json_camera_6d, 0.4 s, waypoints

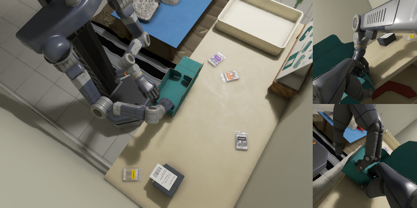R 43 31 1243, 12 38 92, 46 -84 29, 4, tips 18 38 123, 22 58 125, 4 57 125, -12 56 121, -25 56 109. L -38 -28 1214, 24 65 72, -68 -42 60, 47, tips 15 -14 124, 21 -79 125, 4 -72 121, -13 -80 122, -28 -82 109. Base. Camera 1194, -7 -36 -93
{"right": {"position": [0.043, 0.031, 1.243], "rotation": [-0.879, -0.390, 0.273, 0.462, -0.838, 0.290], "gripper": 0.004, "thumb": [0.018, 0.038, 0.123], "index": [0.022, 0.058, 0.125], "middle": [0.004, 0.057, 0.125], "ring": [-0.012, 0.056, 0.121], "little": [-0.025, 0.056, 0.109]}, "left": {"position": [-0.038, -0.028, 1.214], "rotation": [-0.695, 0.637, -0.335, -0.677, -0.421, 0.603], "gripper": 0.047, "thumb": [0.015, -0.014, 0.124], "index": [0.021, -0.079, 0.125], "middle": [0.004, -0.072, 0.121], "ring": [-0.013, -0.080, 0.122], "little": [-0.028, -0.082, 0.109]}, "base": [0.000, 0.000, 0.000]}

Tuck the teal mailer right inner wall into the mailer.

{"right": {"position": [0.043, 0.031, 1.245], "rotation": [-0.878, -0.392, 0.273, 0.464, -0.838, 0.288], "gripper": 0.000, "thumb": [0.016, 0.048, 0.120], "index": [0.020, 0.052, 0.123], "middle": [0.004, 0.055, 0.124], "ring": [-0.012, 0.055, 0.121], "little": [-0.027, 0.057, 0.109]}, "left": {"position": [-0.036, -0.018, 1.243], "rotation": [-0.692, 0.639, -0.334, -0.684, -0.434, 0.587], "gripper": 0.054, "thumb": [0.015, -0.014, 0.124], "index": [0.021, -0.080, 0.125], "middle": [0.004, -0.086, 0.127], "ring": [-0.013, -0.080, 0.122], "little": [-0.028, -0.083, 0.109]}, "base": [0.000, 0.000, 0.000]}
